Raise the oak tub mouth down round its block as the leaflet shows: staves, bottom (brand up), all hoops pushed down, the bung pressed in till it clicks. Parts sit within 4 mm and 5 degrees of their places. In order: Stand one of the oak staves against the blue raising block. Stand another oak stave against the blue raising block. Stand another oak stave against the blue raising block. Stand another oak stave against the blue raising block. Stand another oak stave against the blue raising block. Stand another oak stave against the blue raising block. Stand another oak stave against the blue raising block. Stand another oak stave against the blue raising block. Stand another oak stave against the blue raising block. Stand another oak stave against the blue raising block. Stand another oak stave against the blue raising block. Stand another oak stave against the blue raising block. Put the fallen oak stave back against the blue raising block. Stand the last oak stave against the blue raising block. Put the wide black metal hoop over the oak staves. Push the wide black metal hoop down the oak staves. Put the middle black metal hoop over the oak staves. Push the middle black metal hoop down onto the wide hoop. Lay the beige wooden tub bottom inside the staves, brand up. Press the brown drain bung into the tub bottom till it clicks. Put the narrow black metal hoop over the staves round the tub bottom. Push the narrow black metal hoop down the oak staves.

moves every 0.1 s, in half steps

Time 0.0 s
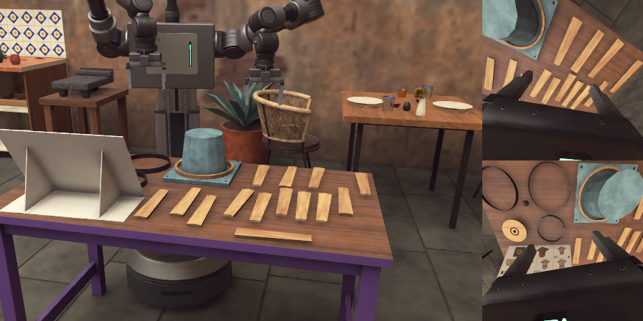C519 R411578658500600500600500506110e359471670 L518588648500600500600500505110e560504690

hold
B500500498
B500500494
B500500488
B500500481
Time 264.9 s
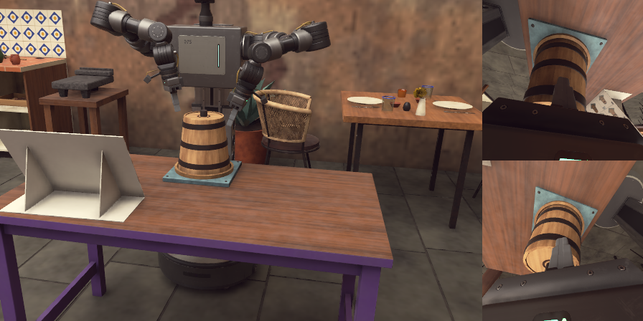C519 R437601674523597495473511596000e365517699 L487612664463593508480500402000e567529681

R486506503515568473500 L500482500
R494508502517558475500 L498478500
R510516500513540483500 L496478502
R526522495508522492500 L496480502
R528522495504510496500 L498486500
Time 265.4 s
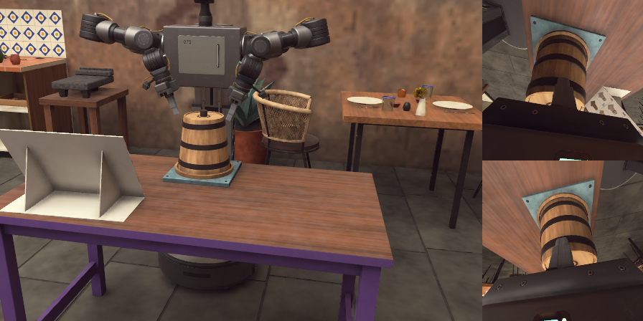C519 R437605674537593493518500598000e355527700 L486607664464593508480500402000e567526682

R522516495 L498492500
hold
R502502500
hold
hold
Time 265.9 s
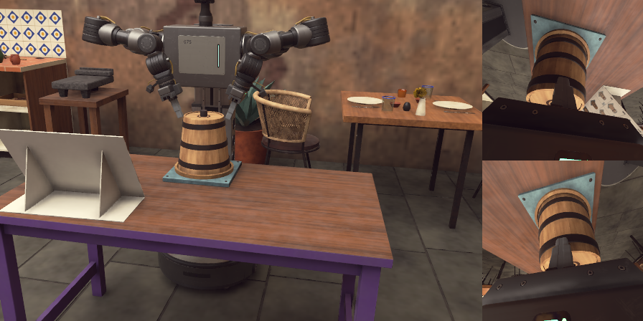C519 R440607673538592493520500598000e357529698 L486606664464593508480500402000e567525682

R502502500 L498506500
R502506500498500502500 L492510500
R502512500 L490514502498498502500
R502512500500500502500 L492516502
R502508500 L498514502500500500500
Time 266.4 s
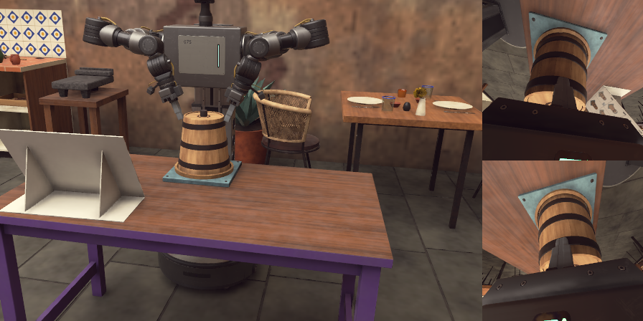C519 R440609673537593492520501598000e358530698 L484608665463593507480499402000e567527681

L500512500
hold
R500502500
hold
hold
R488488503 L510494498
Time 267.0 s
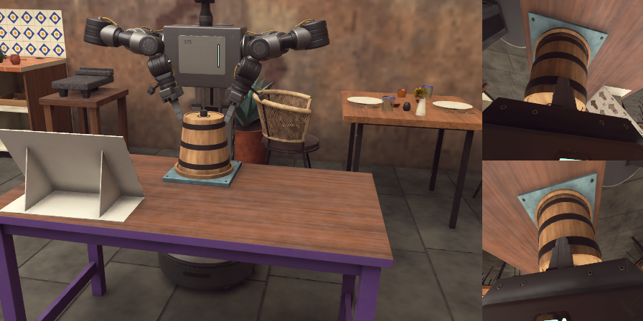C519 R441609673536593492520501598000e359530697 L484608665462592507480499402000e567528681

R472472505 L522476497500500496500
R452460510500502504500 L532456502495506488500e505452516
R435460521502502510540 L537446514491512476540
R415466528505504516540e464454532 L537444524488516465540
R399472531507508520540e458452538 L535446526488520457540
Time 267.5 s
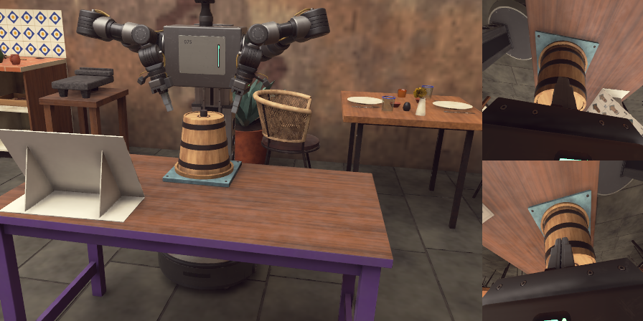C519 R427601677530595493522500598008e350522704 L493598667477597504473498404000e565515684

R389476532507510522540e456454542 L529454523490518460540
R386474534507510524540 L523466517493514470540
R388474536507508526540 L514482509497508482540
R392474533507508526529e468454548 L506494504500502492536
R399476529507508522500e476446549
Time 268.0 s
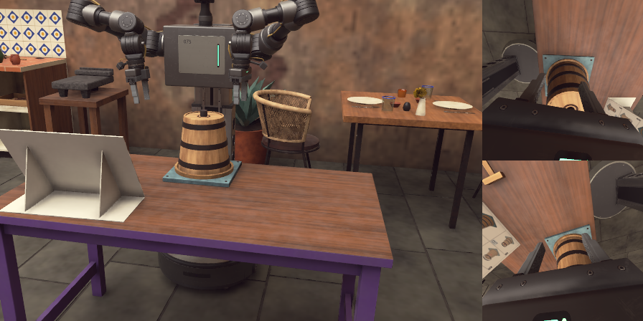C519 R398594686510599497530500595079e338510716 L498591670500600500463499407072e555504685

R413478526505508520500e484448545
R441486519505504514500e495460530 L500500500
R470494509502502508500e503474516
R490496502
hold
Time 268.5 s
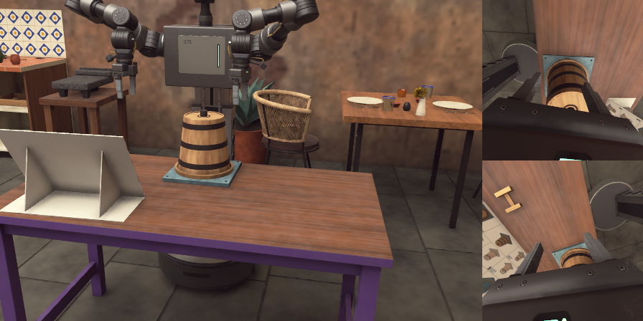C519 R384591690500600499534501594080e336502723 L498591670500600500463500407080e555504685

R498500500
hold
hold
hold
hold
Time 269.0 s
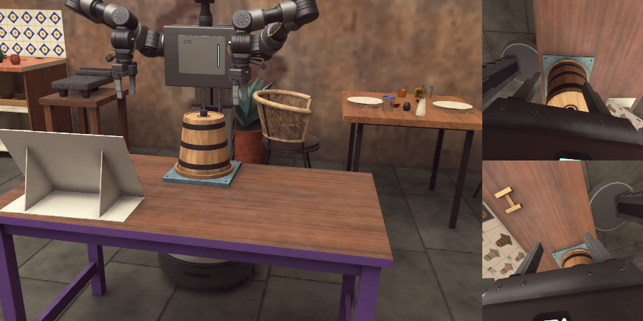C519 R384591690500600499534501594080e336502723 L498591670500600500463500407080e555504685

hold
hold
hold
hold
hold
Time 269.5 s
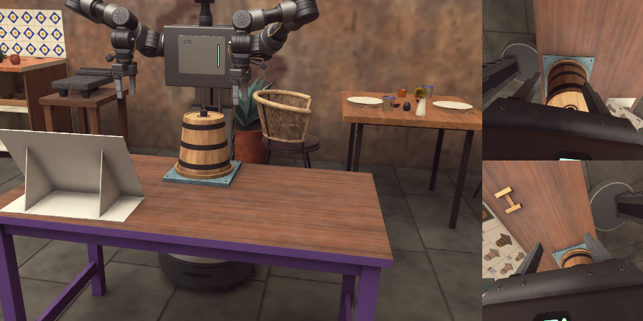C519 R384591690500600499534501594080e336502723 L498591670500600500463500407080e555504685

done
